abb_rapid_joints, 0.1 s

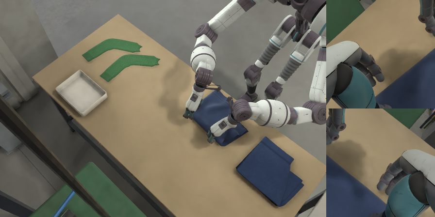R joints 70 19 -43 93 27 -85 33, 809 -24 56, -8 0 -100, 98 18 -8, 50, tips 21 23 153, 30 93 155, 6 93 154. L joints 68 32 -39 95 36 -80 28, 813 166 55, -8 0 -100, -98 16 8, 50, tips 21 -23 153, 30 -93 154, 6 -94 154. Torso joints 452. Base. Camera 1488 541 1677, -30 -38 -88, -76 65 -2
T_ROB_R: MoveAbsJ [70.2,19.4,-43.3,92.9,27.2,-84.7,32.7], vmax, fine, tool0;
T_ROB_R: g_MoveTo 50.3;
T_ROB_R: Set_thumb [21.2,22.5,153.1];
T_ROB_R: Set_index [29.7,93.0,154.6];
T_ROB_R: Set_middle [6.1,93.4,154.4];
T_ROB_L: MoveAbsJ [68.1,32.1,-39.4,95.3,35.8,-80.0,27.7], vmax, fine, tool0;
T_ROB_L: g_MoveTo 50.0;
T_ROB_L: Set_thumb [21.3,-22.9,152.9];
T_ROB_L: Set_index [29.8,-93.0,154.4];
T_ROB_L: Set_middle [5.9,-93.5,154.2];
Set_torso [452.0];
Set_base [0.0,0.0,0.0];

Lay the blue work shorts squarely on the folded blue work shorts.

T_ROB_R: MoveAbsJ [69.8,19.4,-43.4,92.6,27.0,-84.1,32.6], vmax, fine, tool0;
T_ROB_R: Set_thumb [21.4,22.4,153.1];
T_ROB_R: Set_index [30.0,92.9,154.6];
T_ROB_R: Set_middle [5.3,93.5,154.4];
T_ROB_L: MoveAbsJ [67.8,31.9,-39.6,95.1,35.5,-79.5,27.8], vmax, fine, tool0;
T_ROB_L: g_MoveTo 50.4;
T_ROB_L: Set_thumb [21.4,-22.6,152.9];
T_ROB_L: Set_index [29.8,-92.7,154.4];
T_ROB_L: Set_middle [5.9,-92.7,154.1];
